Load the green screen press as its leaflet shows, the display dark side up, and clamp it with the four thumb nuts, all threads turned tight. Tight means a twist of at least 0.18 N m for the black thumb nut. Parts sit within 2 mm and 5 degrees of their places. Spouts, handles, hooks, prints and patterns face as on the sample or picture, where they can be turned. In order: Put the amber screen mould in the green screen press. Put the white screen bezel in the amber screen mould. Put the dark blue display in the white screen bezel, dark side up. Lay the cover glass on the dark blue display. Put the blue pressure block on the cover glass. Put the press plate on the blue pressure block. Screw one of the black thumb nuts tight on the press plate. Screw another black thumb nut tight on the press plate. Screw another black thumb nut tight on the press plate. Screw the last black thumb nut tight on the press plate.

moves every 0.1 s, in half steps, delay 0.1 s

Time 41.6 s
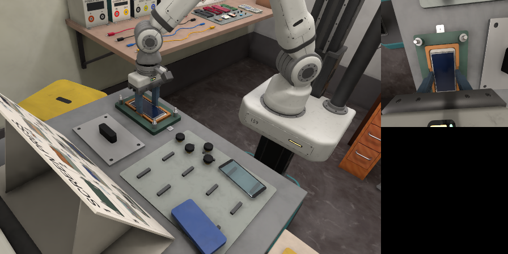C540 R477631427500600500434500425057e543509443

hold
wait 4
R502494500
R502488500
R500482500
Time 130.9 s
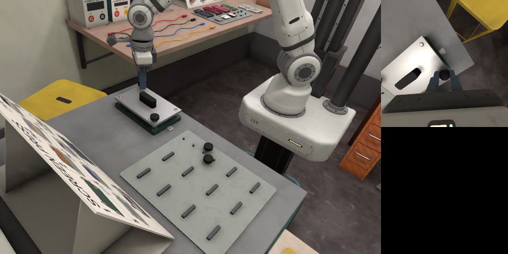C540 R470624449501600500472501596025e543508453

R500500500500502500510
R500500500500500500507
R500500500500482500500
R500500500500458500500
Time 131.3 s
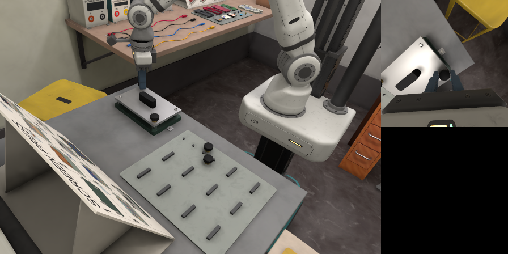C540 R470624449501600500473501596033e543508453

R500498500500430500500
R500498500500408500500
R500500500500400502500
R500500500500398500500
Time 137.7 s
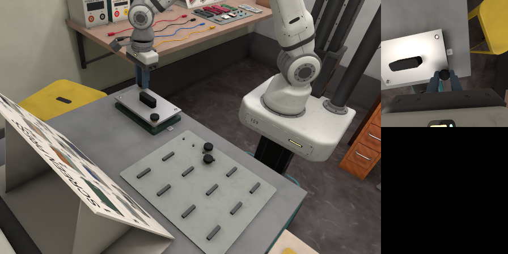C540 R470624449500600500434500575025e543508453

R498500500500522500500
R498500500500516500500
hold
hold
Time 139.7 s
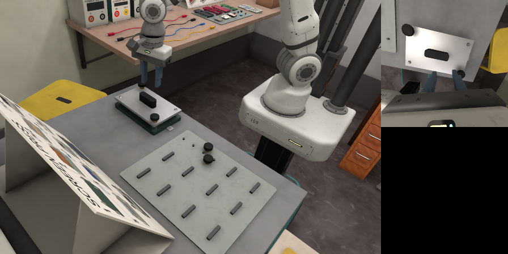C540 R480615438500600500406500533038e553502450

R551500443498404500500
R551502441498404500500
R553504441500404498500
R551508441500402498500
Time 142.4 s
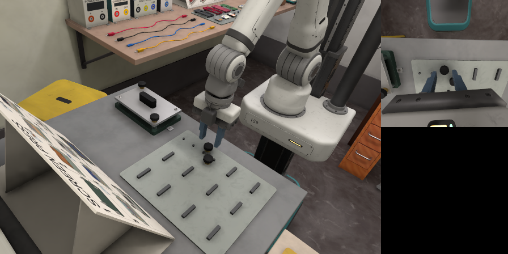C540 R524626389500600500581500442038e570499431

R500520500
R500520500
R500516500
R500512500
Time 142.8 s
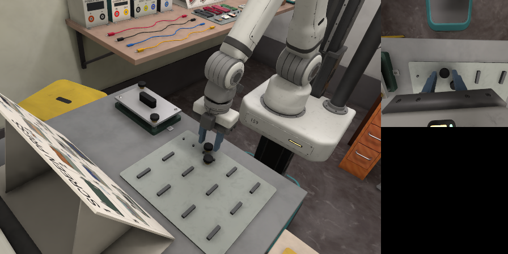C540 R524630389500600500581500442038e568500429

R500508500
R500504500
hold
hold
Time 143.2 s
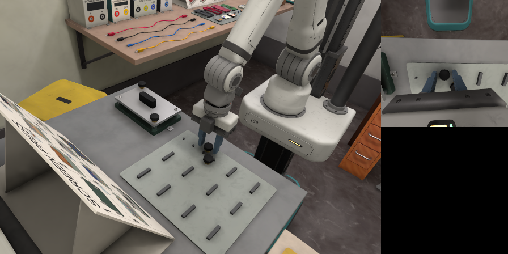C540 R524632389500600500581500442038e567501428

R500500500500500500482
hold
hold
hold
hold
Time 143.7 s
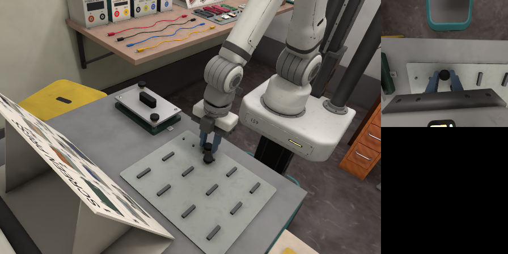C540 R524633389500600500581500442026e567501428

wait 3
R500494500
R500490500
R500486500
R500484500
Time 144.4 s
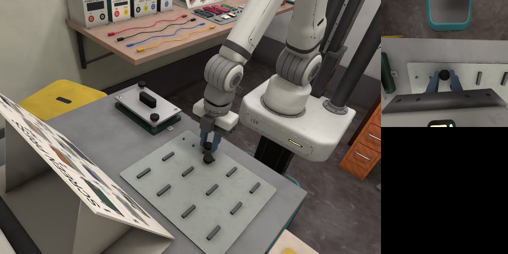C540 R524631389500600500581500442025e567501429

R496482504500492500500
R493482511500482500500
R487480517500466500500
R482480526500452500500
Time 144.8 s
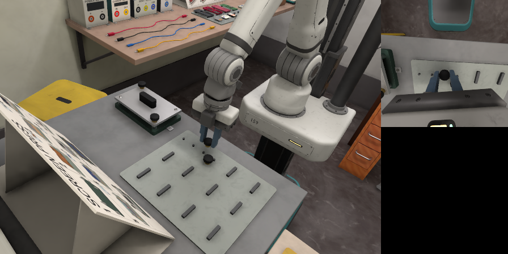C540 R524628390500600500585500447025e569499431

R477482534500436500500
R471482541500424500500
R468484543500416500500
R466484545502410500500
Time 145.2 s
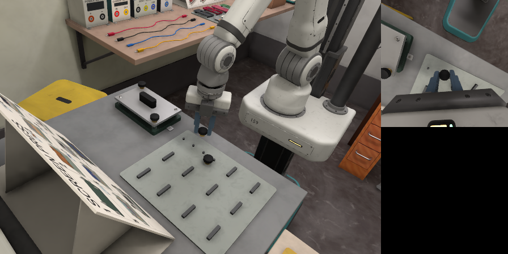C540 R519624397501600499600499491025e570498436

R466486547502406502500
R466486549500406502500
R466488547500406500500
R466490547500408500500
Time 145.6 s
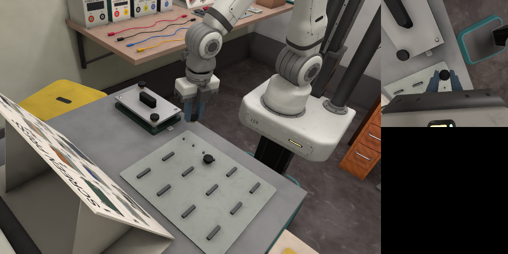C540 R511621407500600500582500557025e569497440

R466494545500410500500
R470494543500414502500
R473498536502426502500
R479500530502440500500
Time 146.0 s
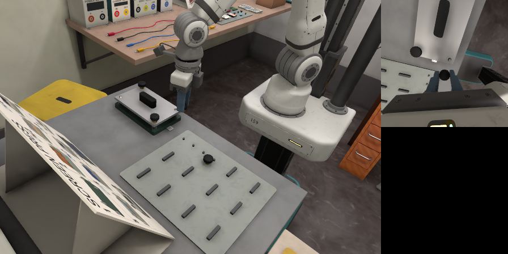C540 R504619417500600500529500596025e567498443

R484504521500456500500
R489506515500468500500
R493506509500480500500
R496504504500490500500
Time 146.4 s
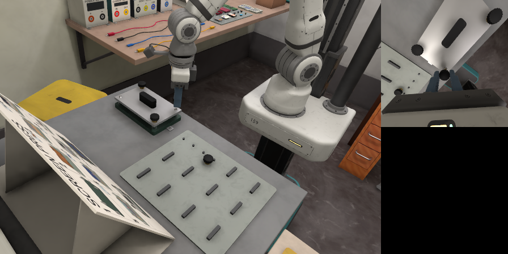C540 R500620422500600500493500600025e565498444

hold
hold
hold
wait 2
R500504500
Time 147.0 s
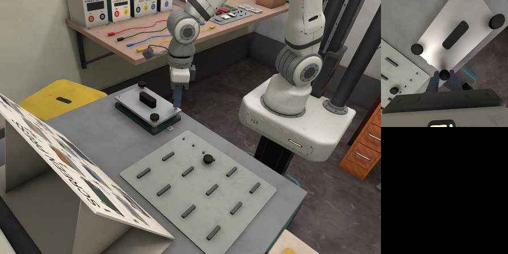C540 R499620422500600500489500599025e564499444

R500506500
R500508500
R500510500
R500510500
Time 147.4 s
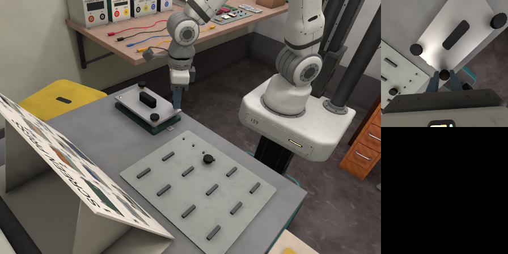C540 R499622422500600500489500599025e563499444

R500506500500504500500
R500502500500524500500
R500502502500548500500
R500502502500576500500
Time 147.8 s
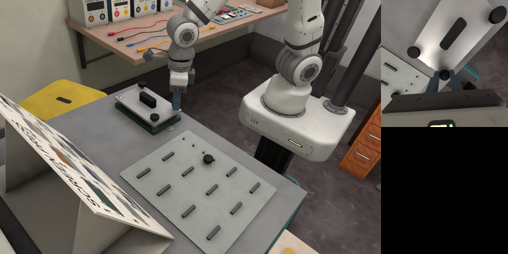C540 R499623422500600500502500600025e562499444

R500502502500598500500
R500502500500608500500
R500502500500610500500
R500502500500612500500
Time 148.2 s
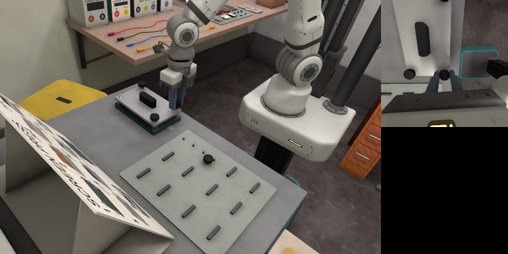C540 R499623422500600500568500574025e562499444

R500502500500612500500
R500502500500610500500
R500502500500610500500
R500502500500612500500
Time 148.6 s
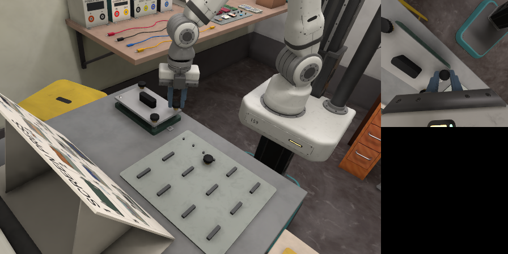C540 R499623422500600500600500499025e562499444

R500502500500612500500
R498502500500612500500
R498502500500610500500
R498502500500610500500
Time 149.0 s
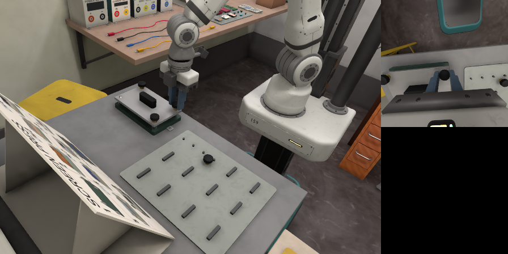C540 R499623422500600500566500425025e562499444

R498502500500612500500
R498502500500612500500
R498502500500610500500
R498502500500610500500
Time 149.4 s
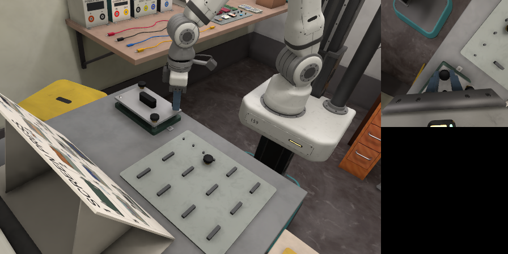C540 R500623422500600500489500401025e562499444

R498502502500612500500
R498502502500612500500
R498502502500610500500
R498502502500610500500
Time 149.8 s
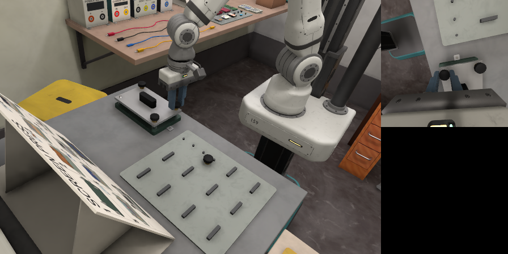C540 R499623422500600500419500441025e562499444

R498502502500612500500
R498502502500612500500
R498502502500610500500
R498502502500610500500
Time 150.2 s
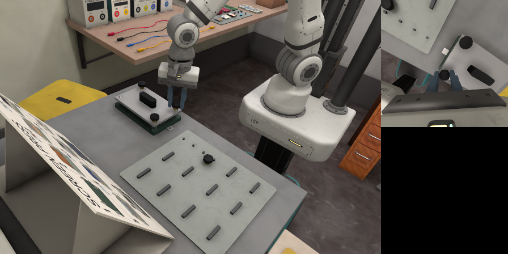C540 R499623422500600500402500520025e562499444

R500502502500608500500
R500502502500588500500
R500502502500564500500
R500502502500536500500
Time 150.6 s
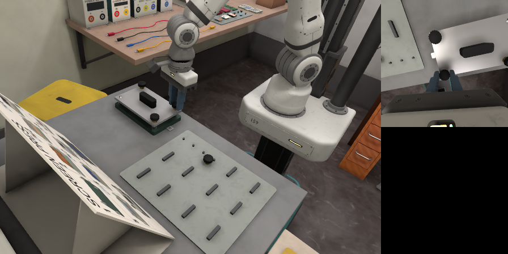C540 R499623422500600500439500579025e562499444

hold
hold
R500500500
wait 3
R500500500500502500510
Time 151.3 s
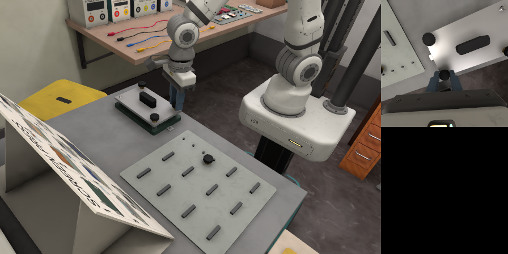C540 R499623422500600500447500585025e562499444

R500502500500500500507
R500502500500480500500
R500500500500456500500
R500498500500428500500
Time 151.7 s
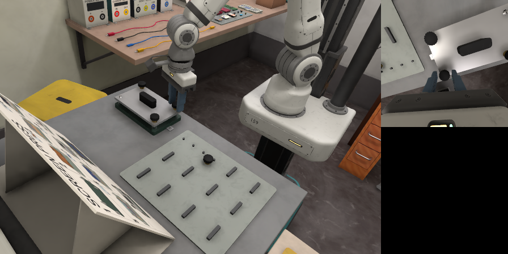C540 R499623422500600500439500579035e562499444

R500500500500408500500
R500500500500400500500
R500500500500396500500
R500500500500396500500
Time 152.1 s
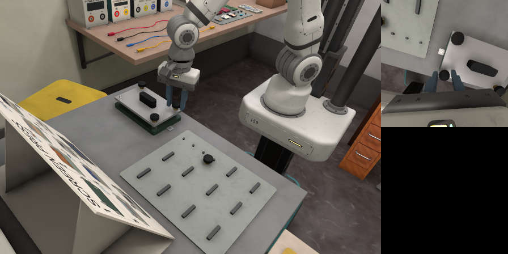C540 R499623422500600500403500523032e562499444

R500500500500396500500
R500500500500396500500
R500498502500398500500
R500500502500398500500
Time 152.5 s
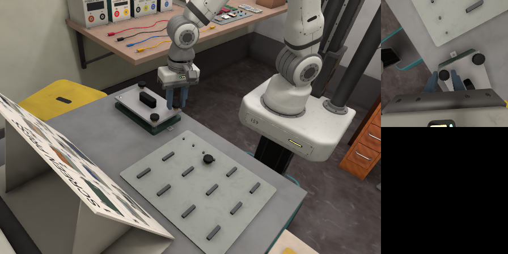C540 R499623422500600500415500447032e562499444

R500500500500396500500
R500500500500396500500
R500500500500398500500
R500500500500398500500
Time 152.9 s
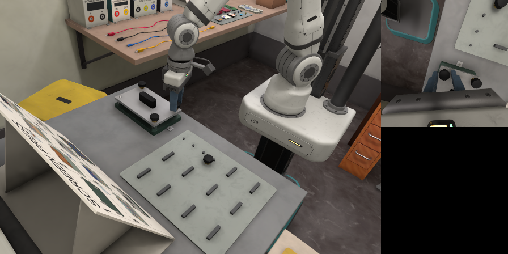C540 R499623422500600499477499403032e562499444

R500500500500396500500
R500498500502396500500
R500498500502396500500
R500500500500396500500
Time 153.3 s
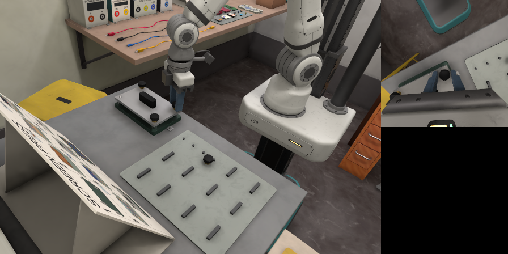C540 R499623422500600500552500415032e562499444

R500500500500398500500
R502500500500398500500
R502500500500396500500
R500500500500396500500
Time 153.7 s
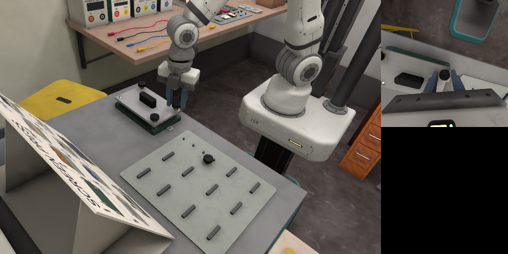C540 R499623422500600500597500476032e562499444

R498500500500396500500
R500500500500398500500
R500500500500398500500
R500500500500396500500
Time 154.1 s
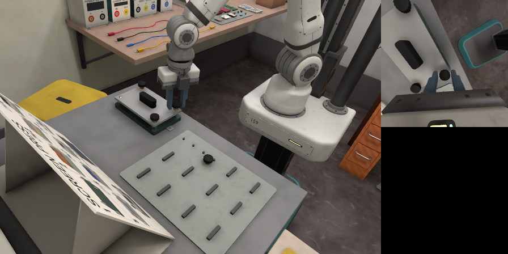C540 R499623422500600500586500551032e562499444

R500500500500396500500
R500500500500396500500
R500498500500400500500
R500498500500420500500
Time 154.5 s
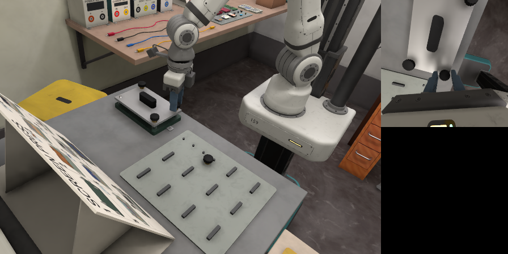C540 R499623422500600500525500597032e562499444

R500500500500442500485
R500500500500470500500
R500500500500496500500
R500500500500524500500
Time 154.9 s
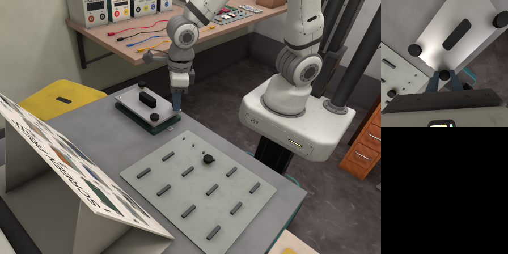C540 R499623422500600500489500599026e562499444

R500500500500550500500
R500500500500578500500
R500500500500600500500
R500500500500608500500
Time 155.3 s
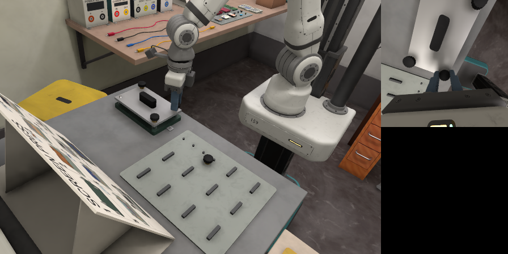C540 R499623422500600500534500594025e562499444

R500500500500610500500
R500500500500610500500
R500500500500610500500
R500500498500610500500
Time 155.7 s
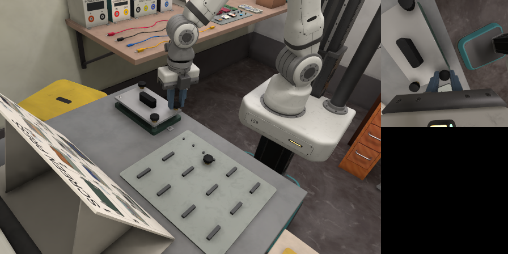C540 R499623422501600500592500539025e562499444

R500500498500610500500
R500500498500610500500
R500500498500610500500
R500500498500610500500
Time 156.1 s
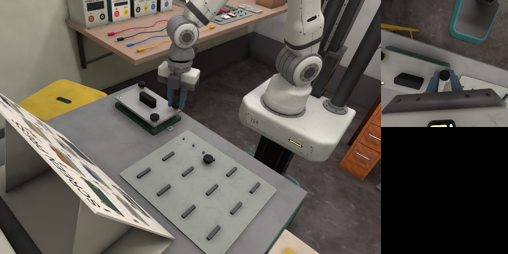C540 R499623422501600500591499458025e562499444

R498500498500610500500
R498500500500610500500
R498500500500610500500
R498500500500610500500
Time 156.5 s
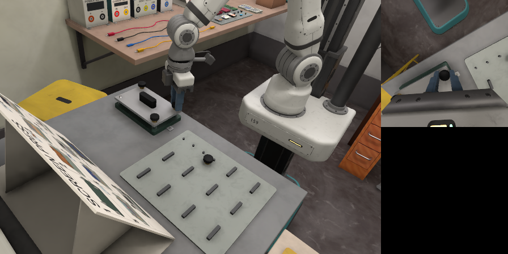C540 R500623422500600499530499405025e562499444

R498500500500610500500
R498500500500610500500
R498500500500610500500
R498500500500610500500
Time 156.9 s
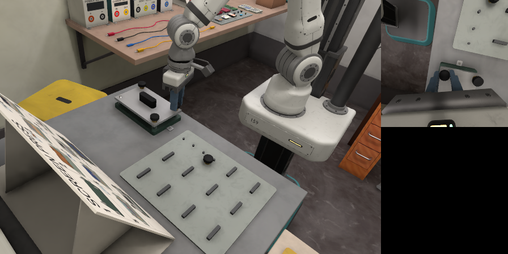C540 R500623422500600499449500414025e562499444

R498500500500610500500
R498500500500612500500
R498500502500612500500
R498500502500610500500
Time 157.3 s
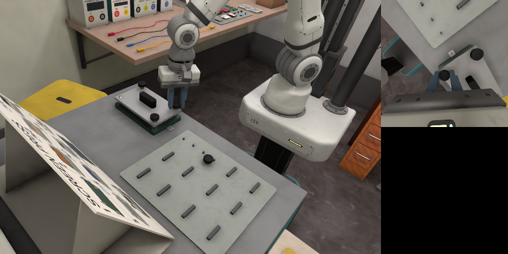C540 R499624422500600500402500480025e562499444

R500500502500610500500
R500500502500610500500
R500500502500606500500
R500500502500586500500
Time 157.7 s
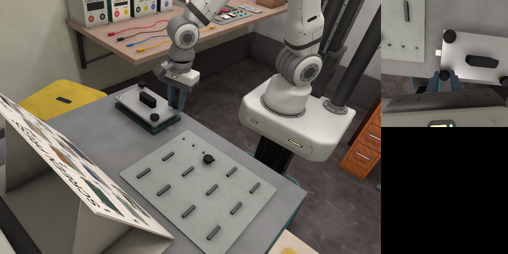C540 R499624422500600500419500559025e562499444

R500500502500562500500
R500500500500534500500
hold
hold
